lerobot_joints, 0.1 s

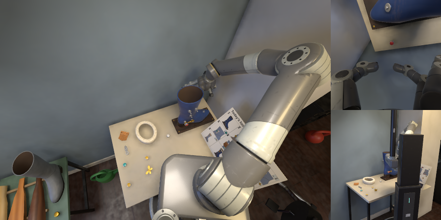R joints 37 58 43 101 -77 36 -68, 683 -31 186, 26 6 -96, -23 97 -1, 35, tips 0 -30 158, 30 124 157, 0 28 160, -30 124 157. Torso joints 891. Base. Head 5 59. Camera 8 162 1005, 51 5 -86, 9 -100 0
{"j1.pos": 37.2, "j2.pos": 58.4, "j3.pos": 43.1, "j4.pos": 100.7, "j5.pos": -76.7, "j6.pos": 35.9, "j7.pos": -68.5, "grip.pos": 23, "thumb_x.pos": 0.0, "thumb_y.pos": -30.1, "thumb_z.pos": 158.2, "index_x.pos": 30.3, "index_y.pos": 124.5, "index_z.pos": 157.2, "middle_x.pos": 0.0, "middle_y.pos": 27.7, "middle_z.pos": 160.0, "ring_x.pos": -30.3, "ring_y.pos": 124.3, "ring_z.pos": 157.0, "t1.pos": 891.0, "forward.pos": 0.0, "left.pos": 0.0, "turn_left.pos": 0.0, "pan.pos": 5.0, "tilt.pos": 58.9}

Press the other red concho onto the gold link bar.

{"j1.pos": 33.9, "j2.pos": 64.8, "j3.pos": 41.9, "j4.pos": 95.1, "j5.pos": -77.1, "j6.pos": 39.3, "j7.pos": -75.9, "grip.pos": 23, "thumb_x.pos": 0.0, "thumb_y.pos": -30.2, "thumb_z.pos": 158.3, "index_x.pos": 30.3, "index_y.pos": 124.5, "index_z.pos": 157.3, "middle_x.pos": 0.0, "middle_y.pos": 28.0, "middle_z.pos": 160.0, "ring_x.pos": -30.3, "ring_y.pos": 124.3, "ring_z.pos": 157.0, "t1.pos": 890.6, "forward.pos": 0.1, "left.pos": 0.0, "turn_left.pos": 0.0, "pan.pos": 5.0, "tilt.pos": 58.9}
